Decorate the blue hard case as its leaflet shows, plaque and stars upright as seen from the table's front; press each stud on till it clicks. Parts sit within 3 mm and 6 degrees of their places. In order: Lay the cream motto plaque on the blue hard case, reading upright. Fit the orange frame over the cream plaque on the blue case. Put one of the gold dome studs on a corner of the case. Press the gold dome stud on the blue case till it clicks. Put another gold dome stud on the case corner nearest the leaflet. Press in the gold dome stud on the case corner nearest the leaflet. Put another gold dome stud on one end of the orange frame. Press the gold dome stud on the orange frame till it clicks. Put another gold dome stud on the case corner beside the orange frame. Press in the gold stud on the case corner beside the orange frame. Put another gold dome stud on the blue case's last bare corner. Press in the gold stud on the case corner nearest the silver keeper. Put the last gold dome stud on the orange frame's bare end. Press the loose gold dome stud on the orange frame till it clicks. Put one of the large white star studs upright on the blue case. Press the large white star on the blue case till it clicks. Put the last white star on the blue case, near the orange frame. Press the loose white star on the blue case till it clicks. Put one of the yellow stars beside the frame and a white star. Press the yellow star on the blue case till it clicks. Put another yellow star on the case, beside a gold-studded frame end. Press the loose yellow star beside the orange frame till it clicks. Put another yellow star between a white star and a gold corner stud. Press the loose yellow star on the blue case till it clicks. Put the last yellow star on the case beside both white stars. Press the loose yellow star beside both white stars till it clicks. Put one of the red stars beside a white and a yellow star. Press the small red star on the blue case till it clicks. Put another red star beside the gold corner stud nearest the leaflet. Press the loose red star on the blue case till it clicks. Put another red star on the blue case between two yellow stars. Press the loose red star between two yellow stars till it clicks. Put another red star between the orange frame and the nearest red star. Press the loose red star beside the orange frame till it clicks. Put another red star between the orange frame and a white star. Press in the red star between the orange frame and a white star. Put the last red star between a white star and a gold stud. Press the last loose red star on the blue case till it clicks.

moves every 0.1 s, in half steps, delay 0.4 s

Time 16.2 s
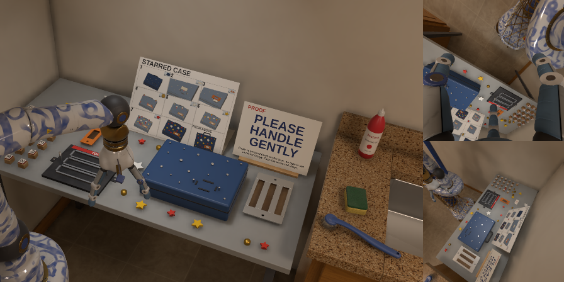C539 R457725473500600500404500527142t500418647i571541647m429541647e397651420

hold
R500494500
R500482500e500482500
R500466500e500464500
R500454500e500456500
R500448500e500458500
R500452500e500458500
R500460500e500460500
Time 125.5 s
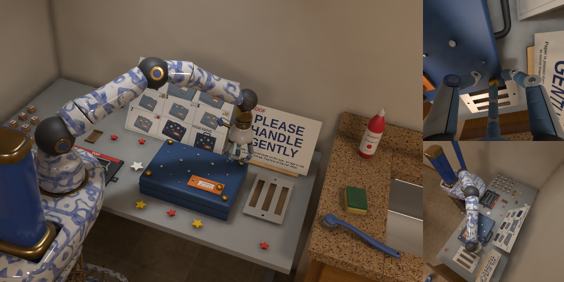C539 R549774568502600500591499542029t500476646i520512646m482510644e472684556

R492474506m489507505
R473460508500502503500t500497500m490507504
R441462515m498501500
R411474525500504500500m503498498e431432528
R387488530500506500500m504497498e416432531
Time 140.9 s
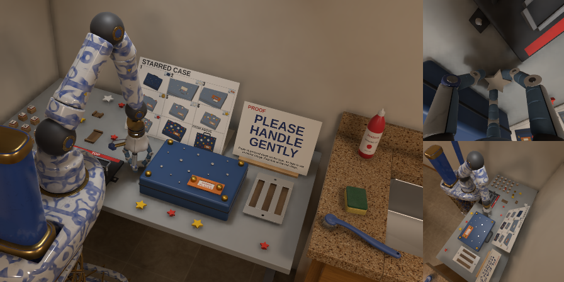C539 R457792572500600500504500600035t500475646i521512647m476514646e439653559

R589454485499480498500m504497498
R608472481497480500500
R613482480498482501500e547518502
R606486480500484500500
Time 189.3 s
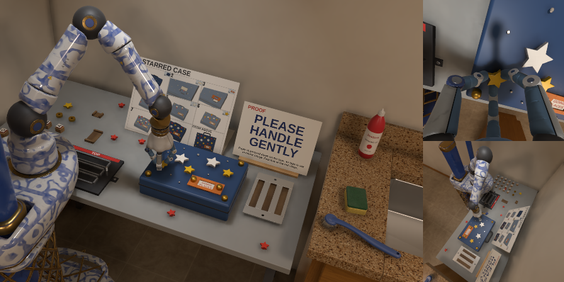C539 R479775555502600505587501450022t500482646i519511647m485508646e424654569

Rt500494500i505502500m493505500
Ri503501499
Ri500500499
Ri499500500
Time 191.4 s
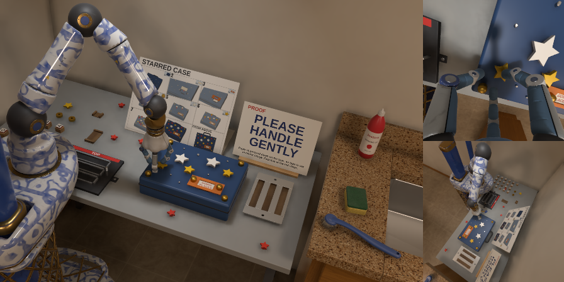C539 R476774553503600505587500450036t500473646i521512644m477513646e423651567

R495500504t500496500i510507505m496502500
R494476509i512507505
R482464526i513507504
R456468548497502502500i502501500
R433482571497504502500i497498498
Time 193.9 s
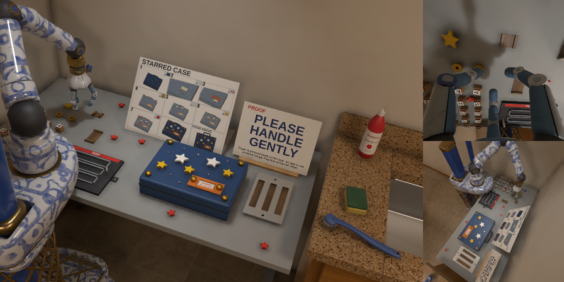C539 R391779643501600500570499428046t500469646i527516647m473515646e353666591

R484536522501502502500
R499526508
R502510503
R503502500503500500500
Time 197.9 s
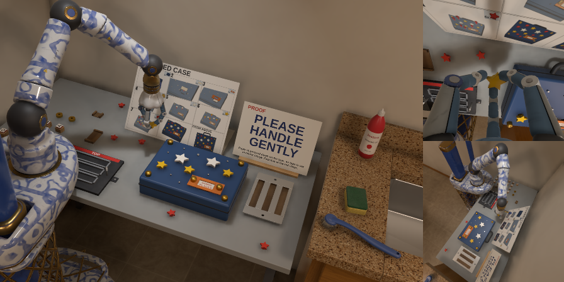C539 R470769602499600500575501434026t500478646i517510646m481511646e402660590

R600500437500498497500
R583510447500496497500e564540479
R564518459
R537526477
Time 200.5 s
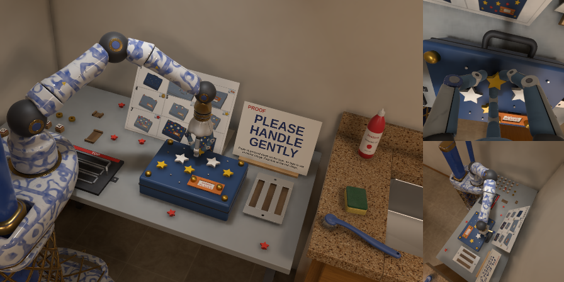C539 R512774576498600499578501437026t500478646i517510646m482511646e439678579

Rt500502499i498499499m502498499
Rt500499500i499500500m500499500
Ri501501500m499501500
Rt500498500i502501500m499501500
Rt500498500i503501500m498502500
Rt500497500i503501500m497502500
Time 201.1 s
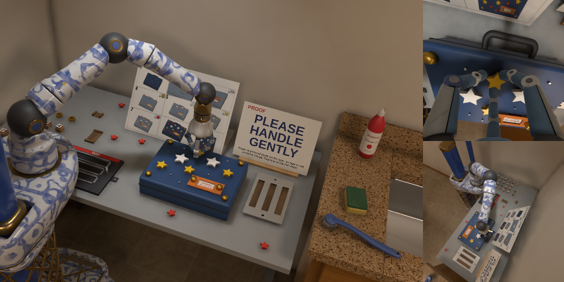C539 R512775576498600499578501437026t500478646i517510646m481511646e440679579

Ri504502500
Rm498501500
Rt500499500i503502500
hold
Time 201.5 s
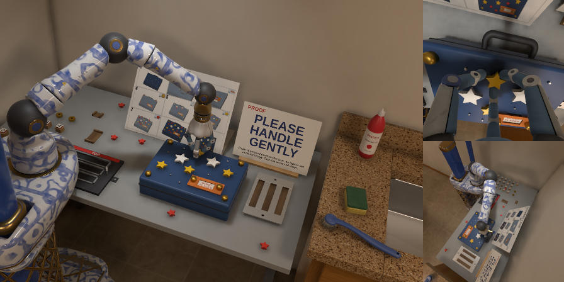C539 R512775576498600499578501437031t500476646i519511646m480512646e440679579

hold
Rm499500500
R500492500
R500478500
R502474506
R506482518
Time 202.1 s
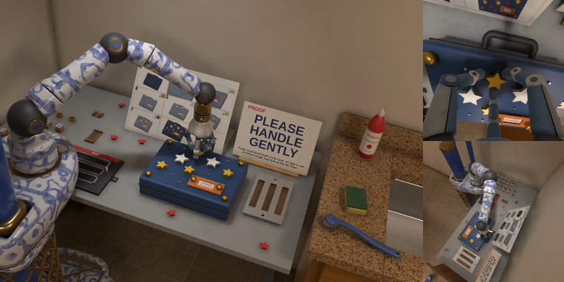C539 R512775576498600499578501437037t500473646i523513646m477513647e440679579

R508494524
R507504522
R505510514
R502514503
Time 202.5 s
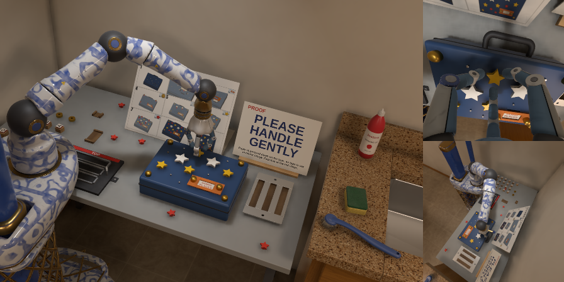C539 R512772576498600499578501437038t500473646i523513646m477513647e439677579

R499516498
R498518497
R499518498
Rm497502503
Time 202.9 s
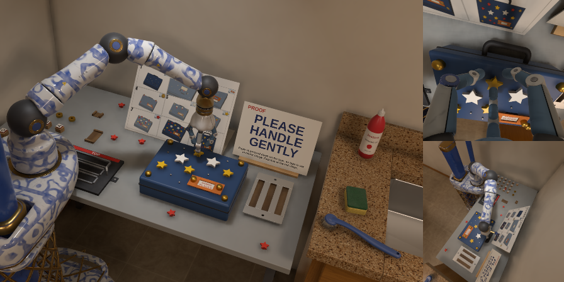C539 R514772580498600499578501437038t500473646i523513646m477513647e440680580

Rm496503504
hold
R500514503m495504505
R500498503t500499500i501501500m493505505
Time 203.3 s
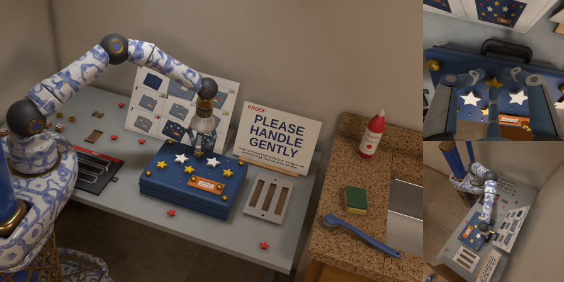C539 R514773579498600498578500437036t500473646i523513646m479511644e440680580

R500468503503498500500m493506505
R489444506503494500500m493505504
R468438514501490502500m500500499
R443450528500484500500m502498498e446452515
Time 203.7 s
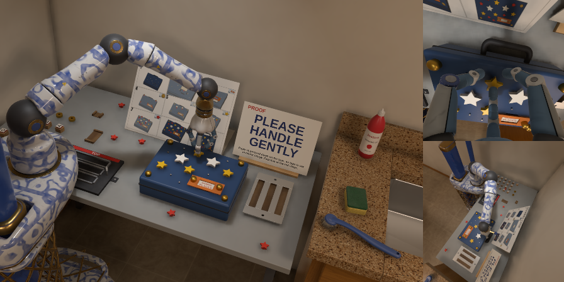C539 R514773580498600498578500437036t500473646i523513646m479512645e440680580

R417466543500478500500m503497497
R399476556501472502500
R393476564501468502500
R393476571500466500500
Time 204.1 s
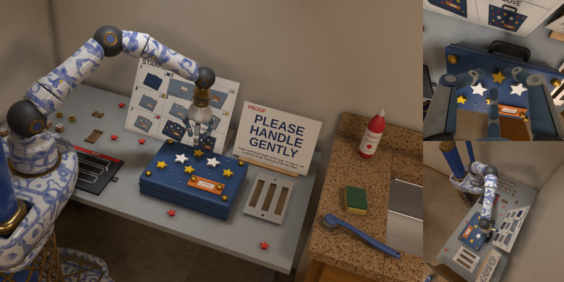C539 R509762582498600499581501442042t500473646i524514646m473516648e436673580

R392476577498464501500
R396478581500462503500
R401478585501462502500e434480505
R406476588500460500500
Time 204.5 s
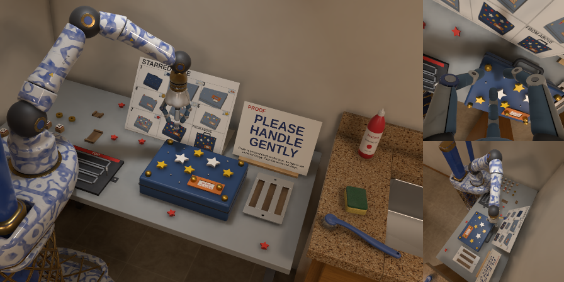C539 R488757595499600500592501461040t500472646i524514646m476514646e418661583

R410476593500458500500
R416476598501458502500
R420478600501458502500
R426480604501460502500
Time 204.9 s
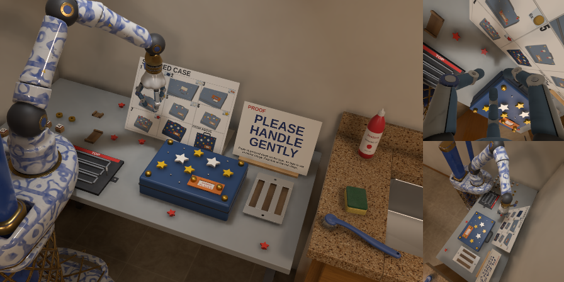C539 R465752613499600500599501489040t500472646i524514646m476514646e401653583

R430480606501460502500
R437480603501462502500
R448482594503466500500
R459488579503472500500
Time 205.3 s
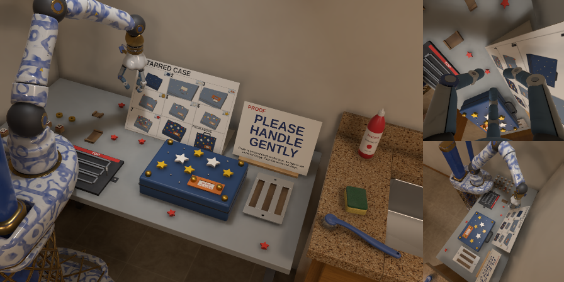C539 R447747636500600500598501522040t500472646i524514646m476514646e392653585

R469496561501478502500
R479522546501482502500
R487556532503480500500
R491588522503474500500
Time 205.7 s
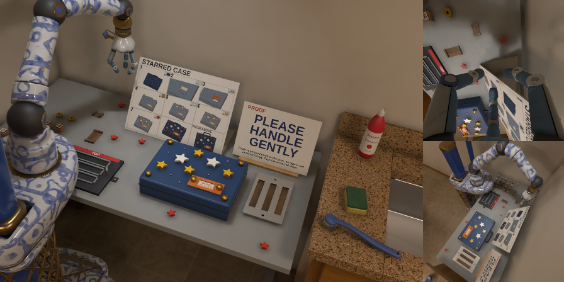C539 R434742658500600499588501548040t500472646i524514646m476514646e389660592

R494612515502470499500
R496622508502472499500e500550530
R498620504503474500500
R498610501503478500500
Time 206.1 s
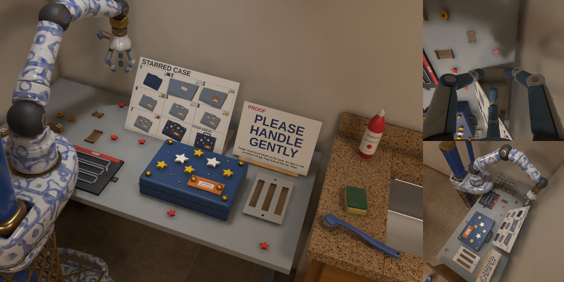C539 R430750667499600500579501562040t500472646i524514646m476514646e390668599

R500590500502484499500
R500570500502490499500
R502550499
R502528499
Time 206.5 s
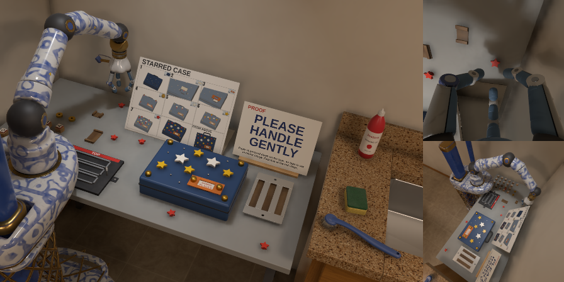C539 R429777669499600499564501577040t500472646i524514646m476514646e391679605

R500510500
hold
hold
hold
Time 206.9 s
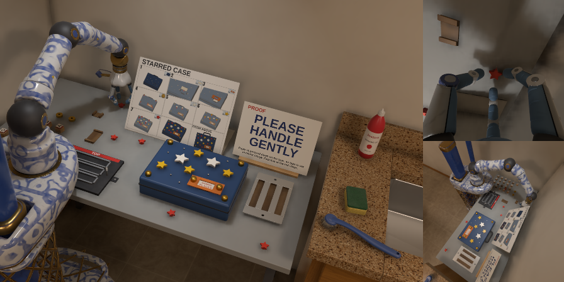C539 R429791669500600500559500581040t500472646i524514646m476514646e393687608

R500508500t500504500i496498500m503498500
R499518498
R499520498t500504500i496498500m503498500
R500516500t500504500i496497500m504498500
R501508502t500504500i496497500
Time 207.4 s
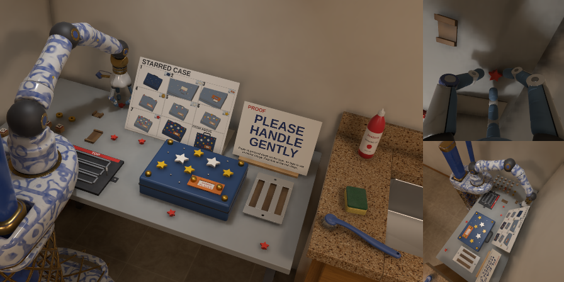C539 R429791669500600500559500581040t500472646i524514646m476514646e393688609

Rt500504500i496497500m504498500
Rt500504500i496498500m504498500
Rt500504500i496498500
Rt500504500i496498500m504498500
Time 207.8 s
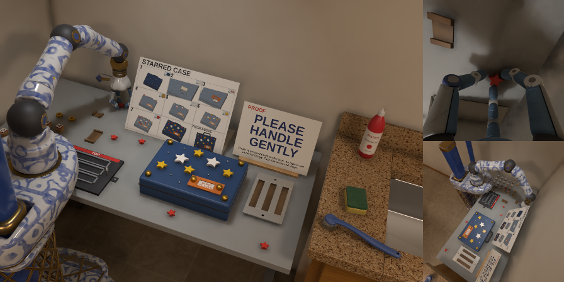C539 R429795669500600500559500581031t500477646i520512646m479512646e393690609

Rt500499500i499500500m504498500
R500496500t500502499i496498498m503498499
R501476502t500503498i496497497m503498498
R501450502
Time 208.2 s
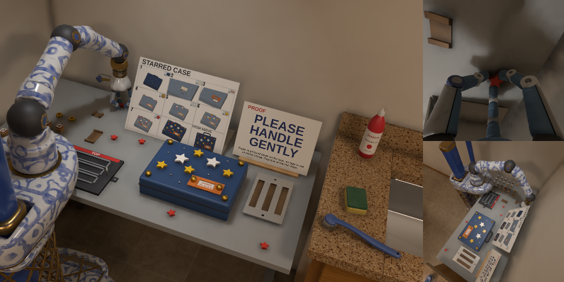C539 R429796669500600500559500581021t500482646i516509647m483510646e394691609

R502420499500502500500i497498498
R502396496498506501500i497498499
R503382490498508501500
R505374486500508500500e486436468
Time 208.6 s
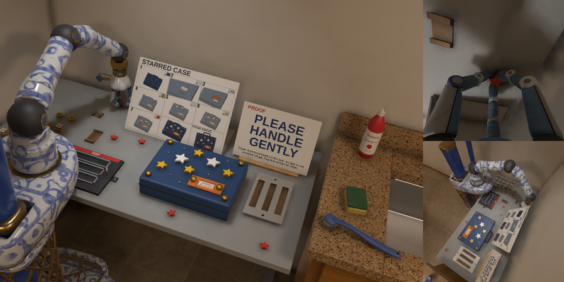C539 R429794670500600500559500581020t500482646i515509646m484509647e393689609

R509378476500508500500e485436464
R512392463497506500500
R516422448497506500500
R520454434498508501500
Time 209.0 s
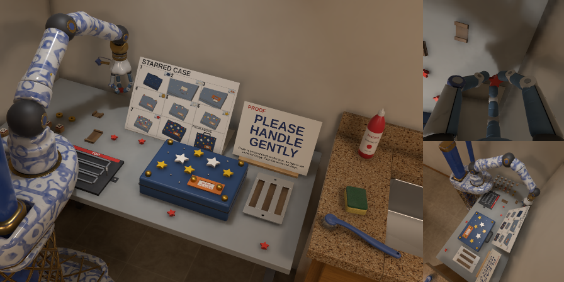C539 R429772669500600501562500578019t500483646i515509646m484509646e392677604

R529482415498508501500
R538504398497508500500
R547516389497510500500
R556518385498510501500
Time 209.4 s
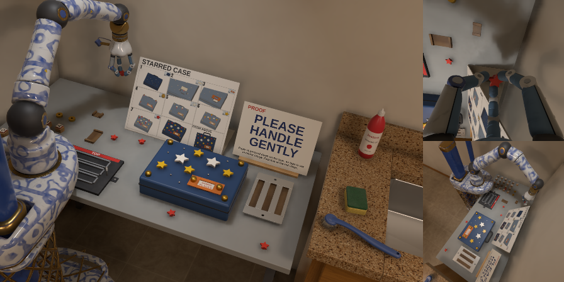C539 R432749660500600501566499575019t500483646i515509646m484509646e389662595

R567518386498510501500
R572518393497512500500
R578518398499512498500
R585518403499510498500e542502489
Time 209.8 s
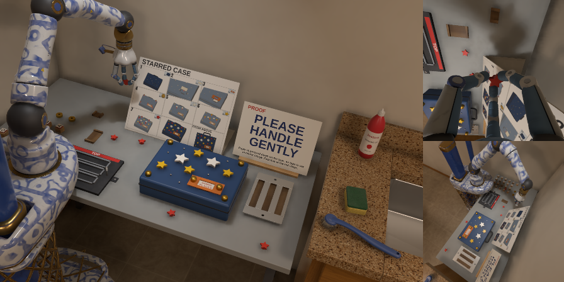C539 R440749639500600501571499570019t500483646i515509646m484509646e391652584

R591518408497510500500
R597520416500510500500
R602518423500508500500
R606518428499508498500
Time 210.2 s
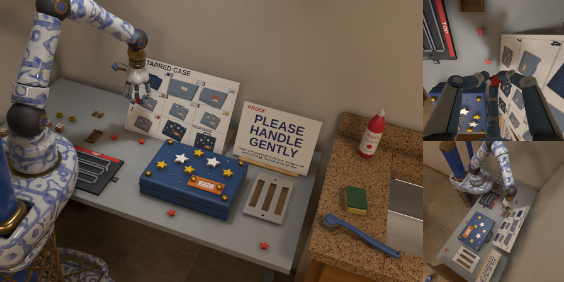C539 R455753615500600501577500564019t500483646i515509646m484509646e398647576

R601524438499508498500
R595532446500506500500
R571542458502504499500
R545550473500504497500
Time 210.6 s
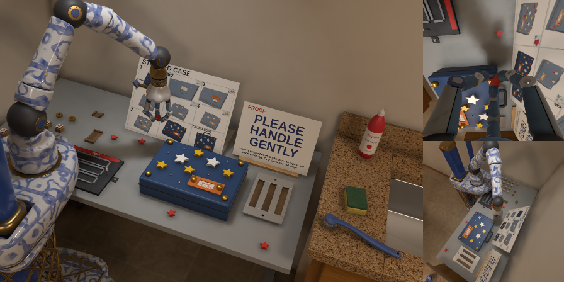C539 R476757596499600501581500558019t500483646i515509646m484509646e412651575

R522546489
R507536500
R500520500
hold
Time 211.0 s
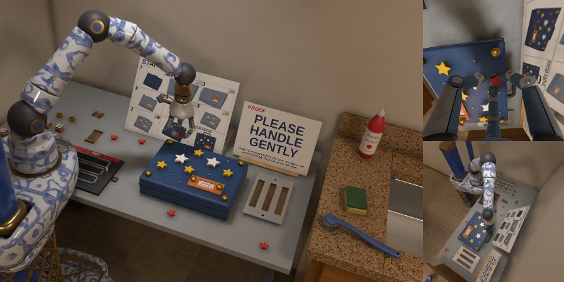C539 R496765583499600500584501554019t500483646i515509646m484509646e428660574

hold
hold
R498500501
R497500500497502500500
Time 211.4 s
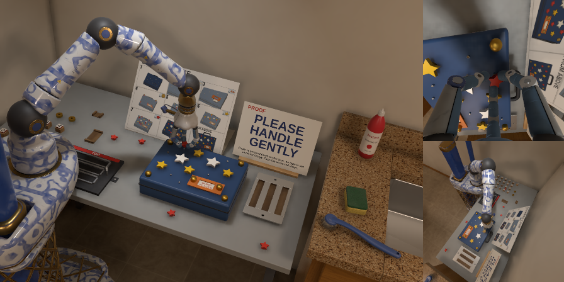C539 R499772582499600500584501554019t500483646i515509646m484509646e432665575

R498502501
R498504501
R500506500m503497498
R500506500
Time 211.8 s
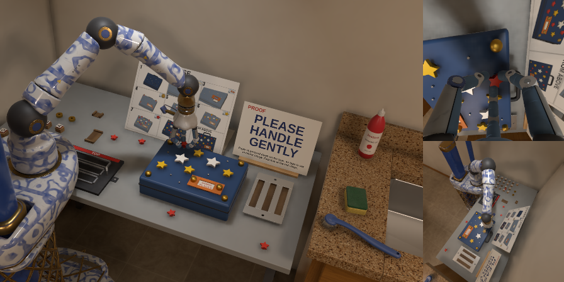C539 R499773582500600500585500553019t500483646i515509646m484509646e432665575

R500506500
R500506500
R500504500
R500502500
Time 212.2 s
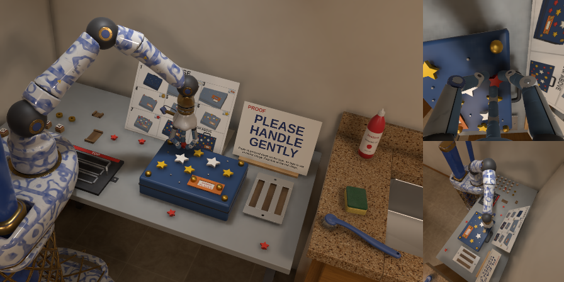C539 R499774582500600499585501553019t500483646i515509646m484509646e432665576

hold
hold
Rt500501500i499499500m501499500
Rt500501500i500499500m501500500
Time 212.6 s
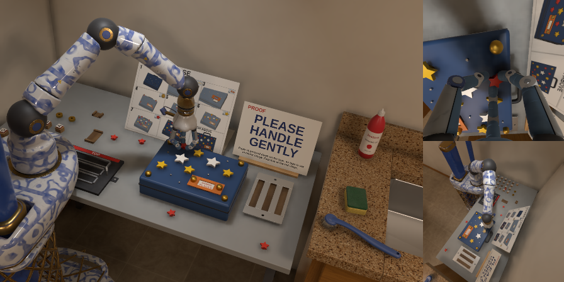C539 R499775582500600499585501553019t500482646i515508646m484508646e432666576

Rt500499500i501500500m499500500
Rt500498500i501501500m499501500
Rt500497500i502501500m498501500
Rt500497500i503502500m498502500
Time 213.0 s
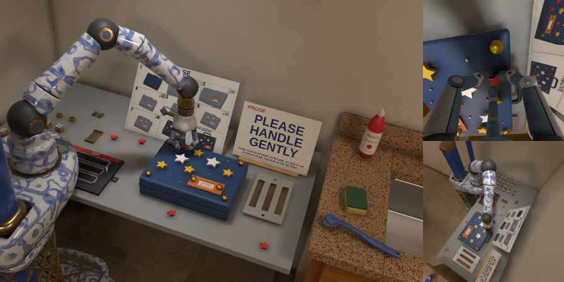C539 R499775582500600499585501553020t500482646i515509647m484508646e432666576

Rt500497500i504503500m498502500
Rm498502500
Rt500498500
hold
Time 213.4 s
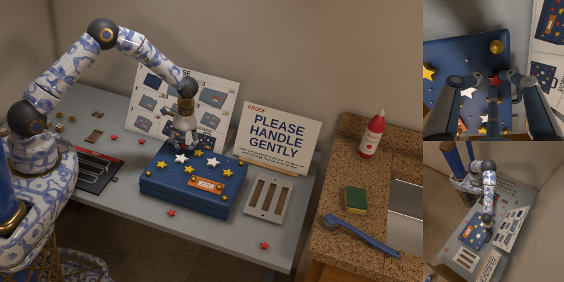C539 R499775582500600499585501553024t500479647i517509647m482509646e432666576

Ri501500500
hold
R500492500e496500505
R500478500
R495476504
R486484511
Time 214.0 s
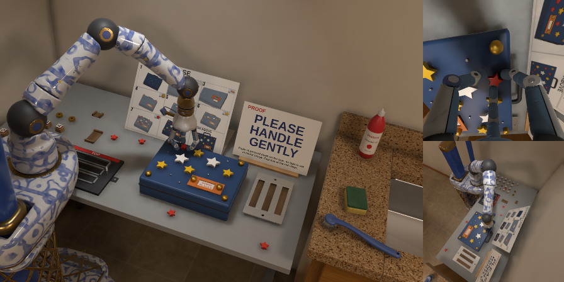C539 R499775582500600499585501553031t500476647i520512647m480511646e432666576

R481494514
R484504512
R492510509
R498514504
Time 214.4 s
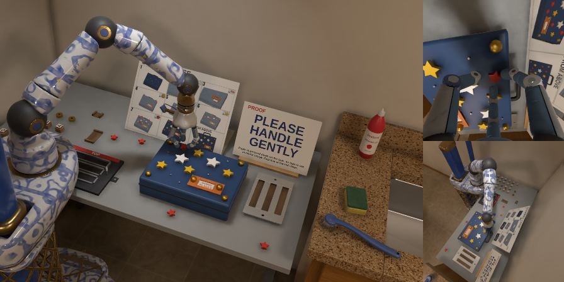C539 R498771582500600499585501553031t500476647i521512647m480511646e431664576

R502516499
R503516498m499501501
R502516499
R500514500500500503500m496502503
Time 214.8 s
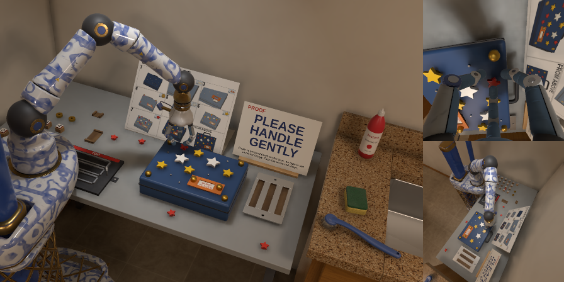C539 R495772585500600499585501553031t500476647i521512647m480511646e428664578

Rm495503504
Rm493504505
hold
R497514500m491505506
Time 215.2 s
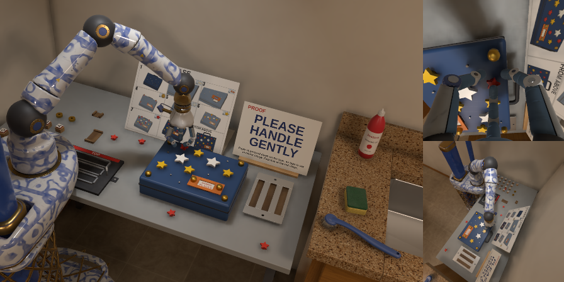C539 R496773584501600499585500553029t500476647i521512647m483510644e429665578

R497516500m491505506
R498516501m490506506
Rm489506507
Rm488507507
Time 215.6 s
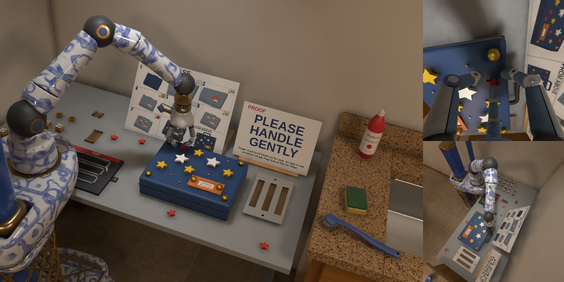C539 R496774584501600498585500553029t500476647i521512647m483510644e430665578

Rm487508507
R497518500m486509507
R497502502t500496500i504502500m481511507
R494474505501502504500m479512507
R478462507501510502500i503502500m480512505
R446470511500520500500m498501499
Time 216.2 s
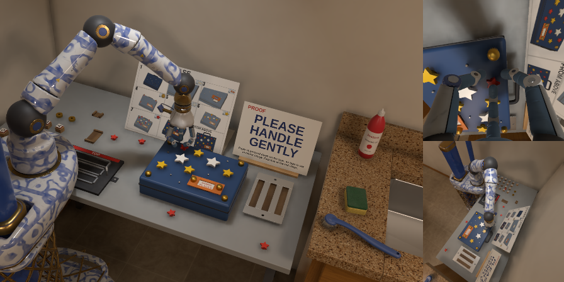C539 R496773584501600499585500553029t500476647i521512647m483509645e430665578

R413492521500534500500m509495496
R393510534500548500500m511494496
R390518551498556501500m508496497e421486535
R398520574500560503500e424504545
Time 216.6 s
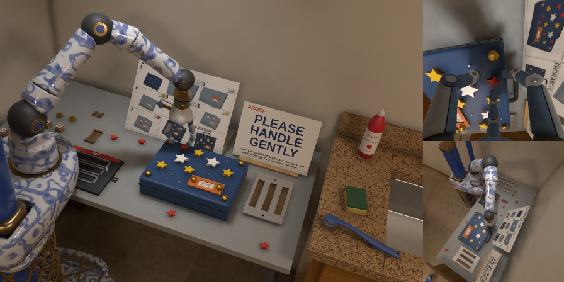C539 R494769585500600499587500550048t500472647i524514647m465520651e426661577

R419532582501558502500m502499499
R438552574500550500500
R461564555500540500500
R477572533501528502500
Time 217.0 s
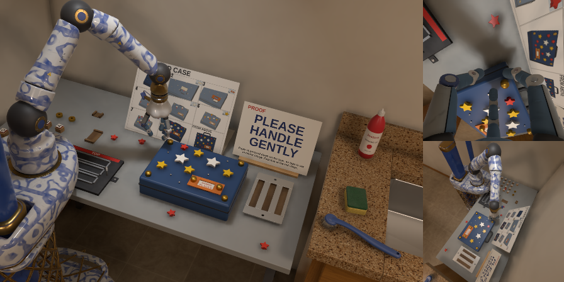C539 R472770593501600499598500518041t500472647i524514647m474515647e411655582

R491564514503516500500
R498548504
R500530500
R500512500
